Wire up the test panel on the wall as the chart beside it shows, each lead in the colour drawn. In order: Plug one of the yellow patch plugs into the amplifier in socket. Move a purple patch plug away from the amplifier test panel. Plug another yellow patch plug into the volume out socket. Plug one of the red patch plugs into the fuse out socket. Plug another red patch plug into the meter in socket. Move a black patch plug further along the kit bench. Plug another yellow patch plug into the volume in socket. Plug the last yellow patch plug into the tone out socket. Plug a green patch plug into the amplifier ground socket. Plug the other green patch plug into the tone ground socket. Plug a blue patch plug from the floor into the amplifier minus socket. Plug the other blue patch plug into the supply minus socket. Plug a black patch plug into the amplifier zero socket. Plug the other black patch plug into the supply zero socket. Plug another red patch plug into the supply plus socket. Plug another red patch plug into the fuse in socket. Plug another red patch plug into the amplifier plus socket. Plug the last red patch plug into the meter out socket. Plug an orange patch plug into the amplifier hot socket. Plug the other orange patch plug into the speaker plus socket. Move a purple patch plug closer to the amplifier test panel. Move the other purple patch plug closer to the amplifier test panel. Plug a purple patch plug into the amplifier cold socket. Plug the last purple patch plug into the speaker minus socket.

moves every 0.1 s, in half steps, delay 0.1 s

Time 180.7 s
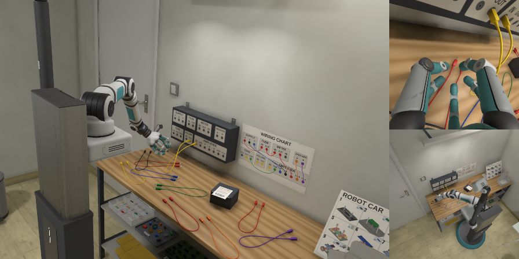C520 R473707720576564506488524404043t500470647i528491646m518524647r483524646l472490647e419592646

hold
R511504496
R521512494
R533520492500502500500
R540522491
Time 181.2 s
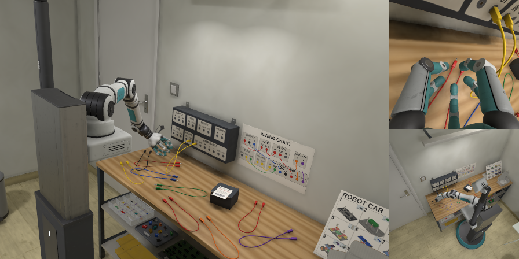C520 R478710719576564506487524404043t500470647i528491646m518524647r483524646l472490647e421596646

R541524491
R542524493
R543526490500502500500
R542524493
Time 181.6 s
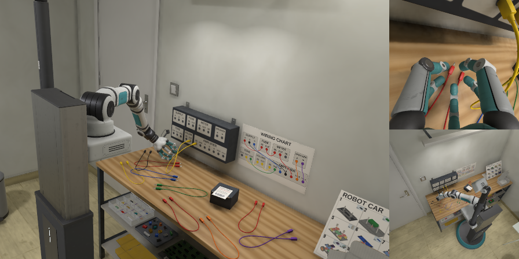C520 R487716718576565504486523404043t500470647i528491646m518524647r483524646l472490647e427603645

R532518494
R521512494502500499500
hold
hold
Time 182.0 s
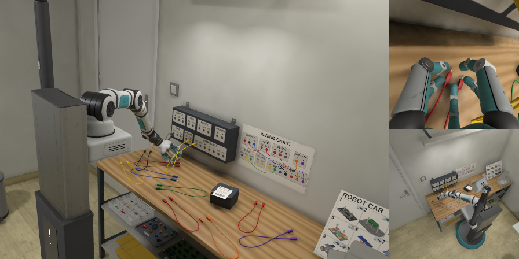C520 R492720717576564504486524404043t500470647i528491646m518524647r483524646l472490647e429607643

hold
hold
R501502497
R503508497
R505516496
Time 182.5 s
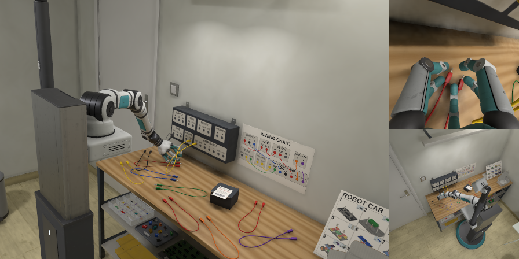C520 R493721717576564505486524404043t500470647i528491646m518524647r483524646l472490647e429609643

R506518498
R503514497
R501508497
Rl499501500
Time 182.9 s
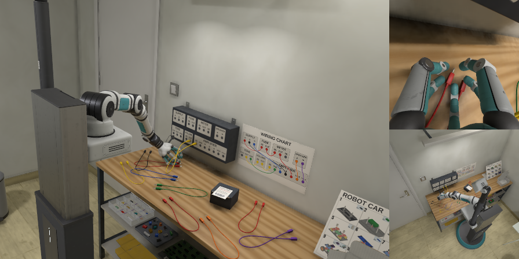C520 R493724718576564505486524404042t500470647i528491646m518524647r485523646l474490646e430613642

hold
Rr496501501l497501500
Rl496501501
Rt500493500i507498500m504506500r505490501l510504501
Rr504490501l510505501
hold
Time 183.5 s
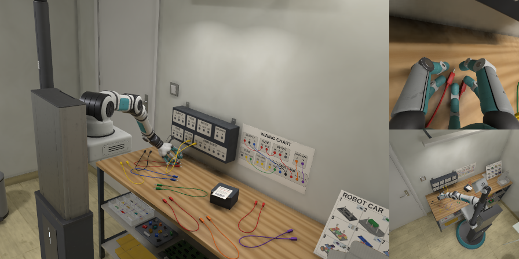C520 R493724718576565505486524404043t500467647i531490646m519526647r487520647l478492647e430614642

Rr502494499
Rr501494499l504504499
Rr501493500l504505500
Rl505505500
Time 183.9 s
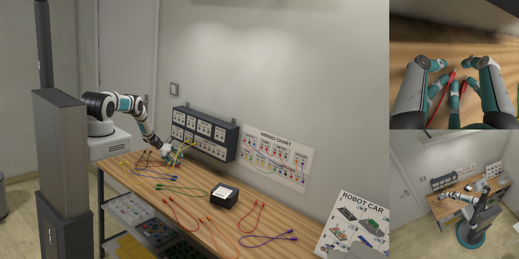C520 R494725717576564505486524404045t500464647i535489646m522529647r490516648l483493648e430614642

hold
hold
hold
hold
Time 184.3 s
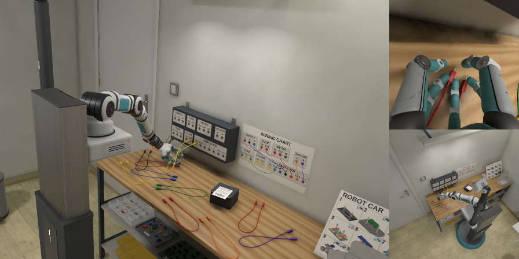C520 R493725717576564505486524404045t500464647i535489646m522530647r491515649l484492650e430614642

Rr510483489l517508490
Rr511482488l518508489
Rr508483490l515509490
Rr499487495l506511495
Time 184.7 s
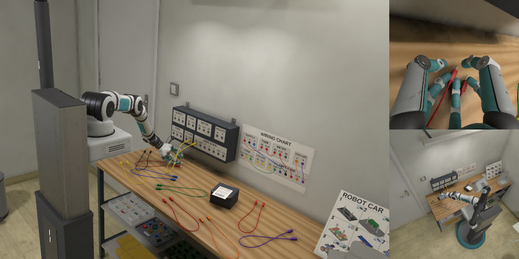C520 R493725717576564505486524404040t500464647i535489646m522530647r501511645l494490645e430614642

hold
hold
hold
hold
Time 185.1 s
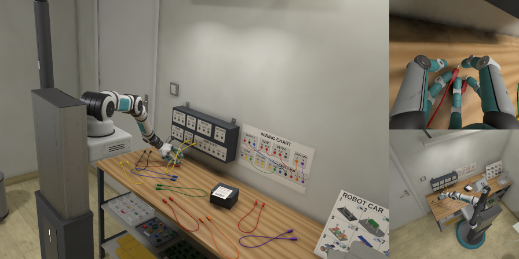C520 R493725717576564505486524404040t500464647i535489646m522530647r501511645l494490645e430614642

hold
R492482497
R482464498
R470446499
R457438495
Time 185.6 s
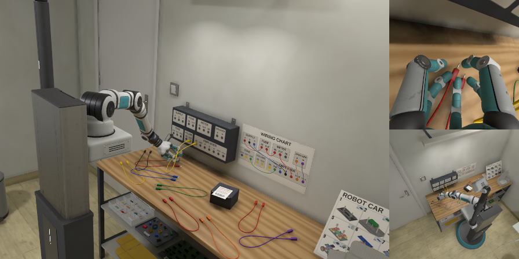C520 R490718717577564505486524404040t500464647i535489646m522530647r501511645l494490645e428605644

R451436495
R455444494
R464458494
R476472494
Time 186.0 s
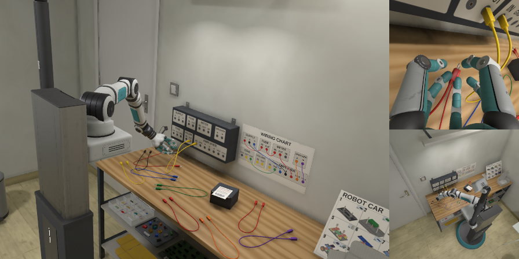C520 R480707717577564505486524404040t500464647i535489646m522530647r501511645l494490645e423590645

R488484496
R497494497
hold
hold
R494482496
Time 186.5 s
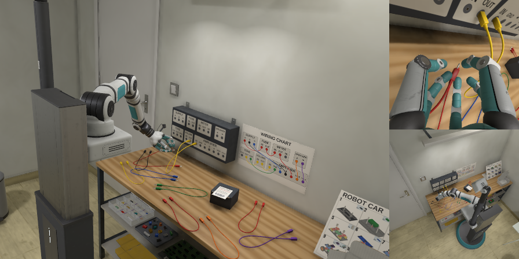C520 R478705717576564505486524404040t500464647i535489646m522530647r501511645l494490645e422589645

R486462497499498498500
R480440497500494496500
R479424495502492493500
R480408493501490491500
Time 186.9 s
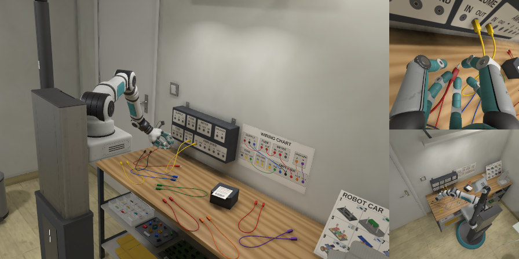C520 R475695716578562507489524404040t500464647i535489646m522530647r501511645l494490645e419577644

R480398493501488491500
R482394492501488491500
R482396492501486491500
R483396494501486491500
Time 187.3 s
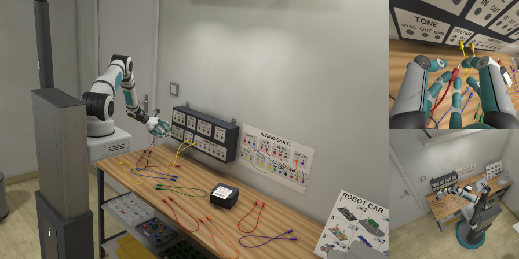C520 R471673715581557516500526403040t500464647i535489646m522530647r501511645l494490645e416558638

R483396494503488490500
R482396492503488490500
R482396492503488490500
R483396494503488490500
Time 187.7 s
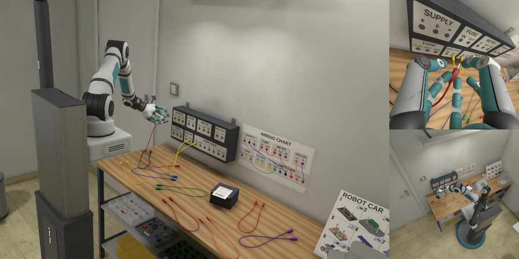C520 R467650715582551525513527405040t500464647i535489646m522530647r501511645l494490645e413541628

R482396492503488490500
R484396491503488490500
R484396491503488490500
R483396494503488490500
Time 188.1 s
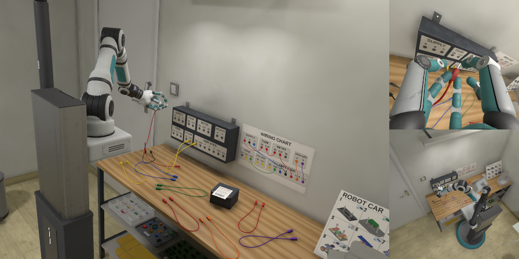C520 R463627714583544535524528407040t500464647i535489646m522530647r501511645l493490645e411528616

R483396494505488492500
R482396492505486492500
R482396492505486490500
R482396492505488492500
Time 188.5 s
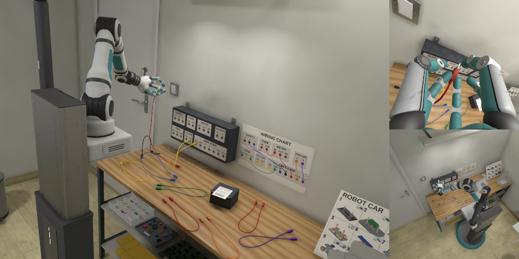C520 R459604713581537545535529411040t500464647i535489646m522530647r501511645l493490645e410518602

R482396492503488492500
R484396491505488492500
R485396493505488492500
R485398493505486492500
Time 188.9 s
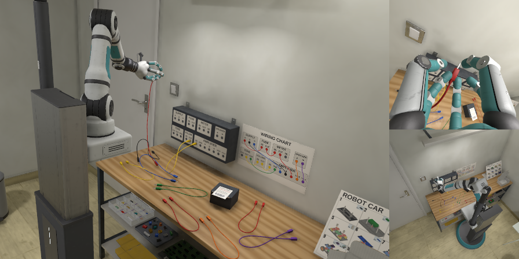C520 R455581712579530554546530416040t500464647i535489646m522530647r501511645l493490645e409512588

R482396492506486493500
R482396492506486493500
R484398491507488491500
R486406492508488493500
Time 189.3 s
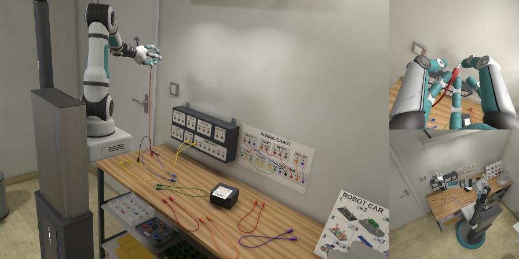C520 R451558711574523563556530423040t500464647i535489646m522530647r501511645l493490645e410508575

R487418494506490493500
R491438493503494497500
R493462494501494497500
R499480496
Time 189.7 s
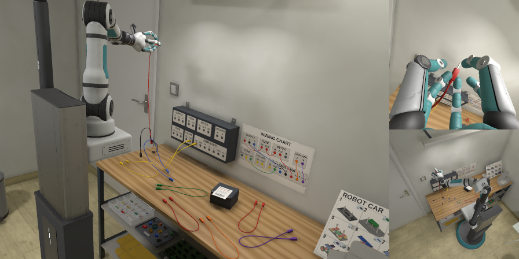C520 R448542711571518568562530428040t500464647i535489646m522530647r501511645l493490645e410507568

R501494497502500499500
R501498497
hold
hold
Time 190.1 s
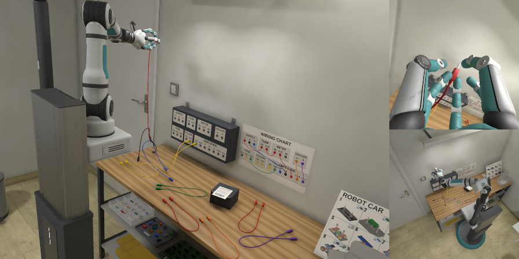C520 R448541711570517569563530428040t500464647i535489646m522530647r501511645l493490645e410507568

hold
hold
R502498495
hold
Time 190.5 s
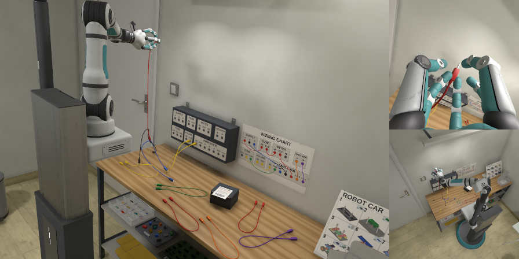C520 R448541711570517569563530428040t500464647i535489646m522530647r501511645l493490645e410507568

hold
hold
hold
hold
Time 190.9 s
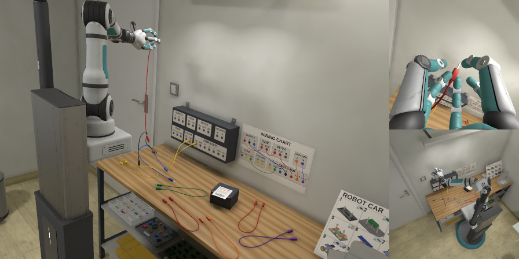C520 R448541711570517569563530428040t500464647i535489646m522530647r501511645l493490645e410507568

hold
hold
hold
hold
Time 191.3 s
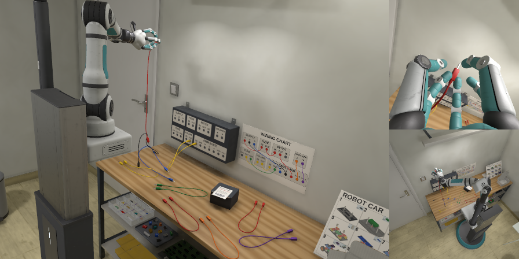C520 R448541711570517569563530428040t500464647i535489646m522530647r501511645l493490645e410507568

hold
hold
hold
hold
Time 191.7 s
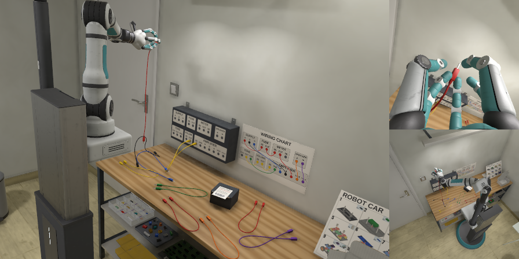C520 R448541711570517569563530428040t500464647i535489646m522530647r501511645l493490645e410507568

hold
hold
hold
hold
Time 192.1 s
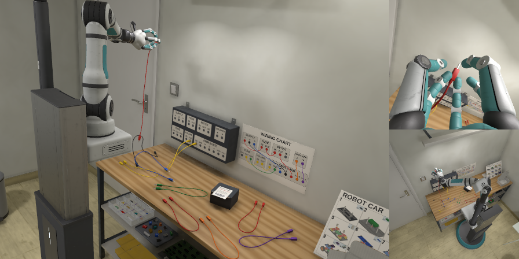C520 R448541711570517569563530428040t500464647i535489646m522530647r501511645l493490645e410507568

hold
hold
hold
hold
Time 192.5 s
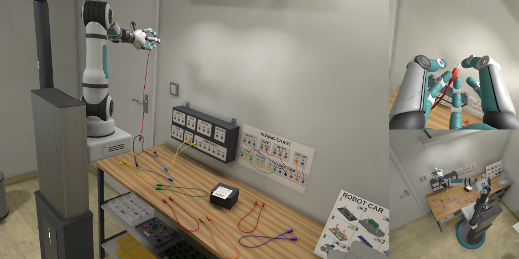C520 R448541711570517569563530428040t500464647i535489646m522530647r501511645l493490645e410507568

hold
hold
hold
hold
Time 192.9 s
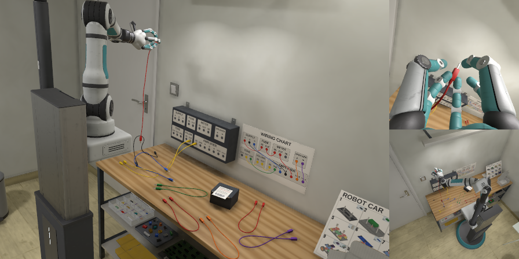C520 R448541711570517569563530428040t500464647i535489646m522530647r501511645l493490645e410507568

hold
hold
R515490488499500503500
R532478477498500505500
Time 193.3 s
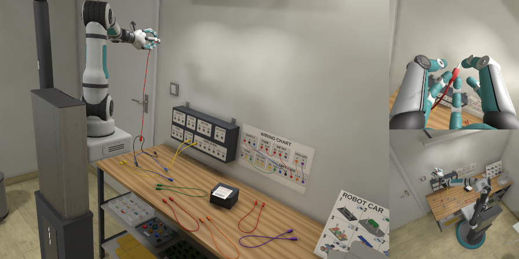C520 R448541710570518569563530428040t500464647i535489646m522530647r501511645l493490645e410507567

R549468466497498508500
R561462458497498508500
R570458452497498508500
R575458448497496508500
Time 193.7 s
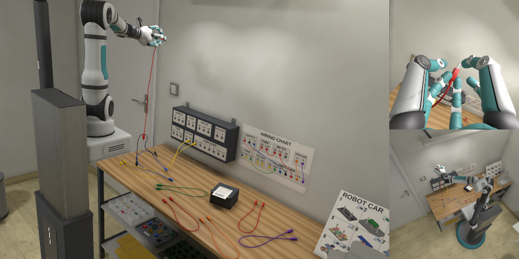C520 R460534703568523569562532428040t500464647i535489646m522530647r501511645l493490645e411506557

R580462446498496505500
R581466444500498504500
R581472444501498502500
R583478443
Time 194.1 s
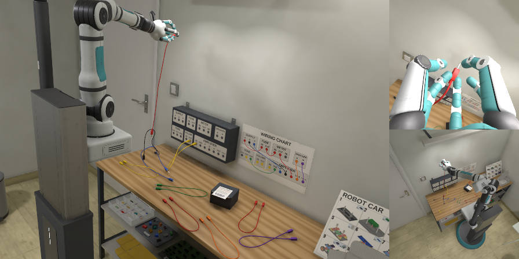C520 R478526692565527571563534430040t500464647i535489646m522530647r501511645l493490645e408507549

R585486442501500497500
R585492442505500496500
R585500442504502494500
R585506442502504495500
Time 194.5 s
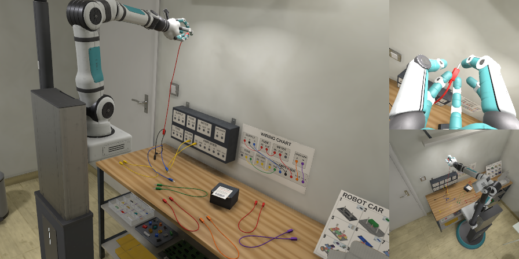C520 R497524680565524572564534431040t500464647i535489646m522530647r501511645l493490645e404507547

R585512442502504495500
R583518443502504493500
R583524443502504493500
R582528445
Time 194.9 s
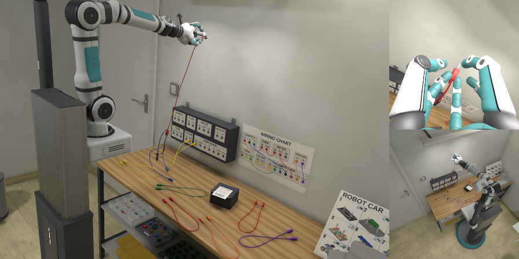C520 R515528668568519571564532430040t500464647i535489646m522530647r501511645l493490645e404507551

R573530449501502497500
R560528456499502498500
R543520467
R526512477500504500500
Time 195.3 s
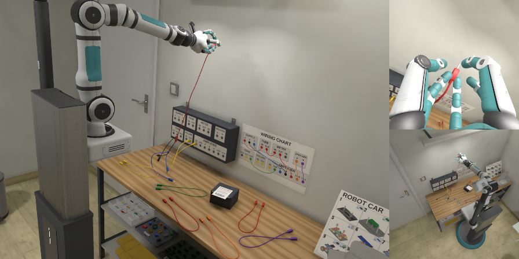C520 R530535659569518570564530429040t500464647i535489646m522530647r501511645l493490645e407507555

R512504487
hold
hold
R499498498
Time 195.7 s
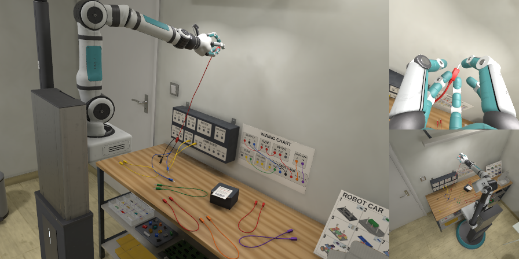C520 R533536657570518569563531428040t500464647i535489646m522530647r501511645l493490645e407507555

hold
hold
hold
hold
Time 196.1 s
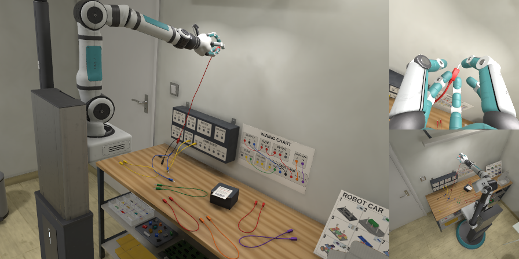C520 R533536657570518569562530428040t500464647i535489646m522530647r501511645l493490645e407507555

hold
hold
hold
hold
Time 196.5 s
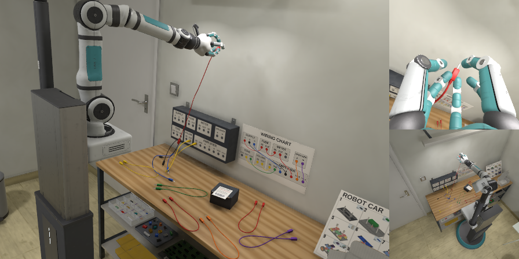C520 R533536657570518569562531428040t500464647i535489646m522530647r501511645l493490645e407507555

hold
hold
hold
hold
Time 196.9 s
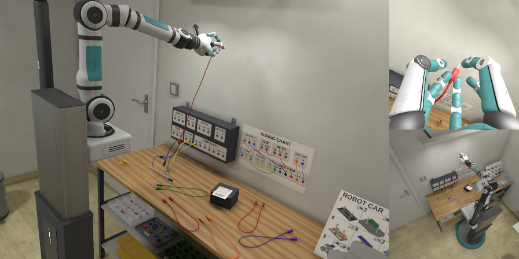C520 R533536657570518569562531428040t500464647i535489646m522530647r501511645l493490645e407507555

hold
hold
hold
hold
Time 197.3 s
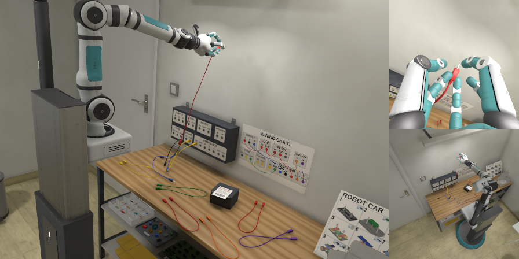C520 R533536657570518569562531428040t500464647i535489646m522530647r501511645l493490645e407507555

hold
hold
hold
hold
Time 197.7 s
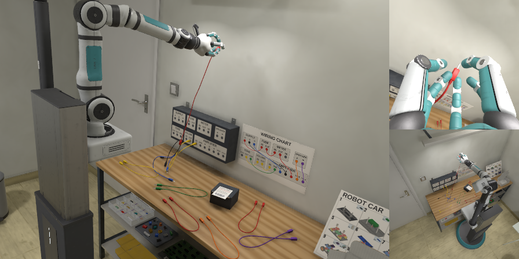C520 R533536657570518569562531428040t500464647i535489646m522530647r501511645l493490645e407507555

hold
hold
hold
hold
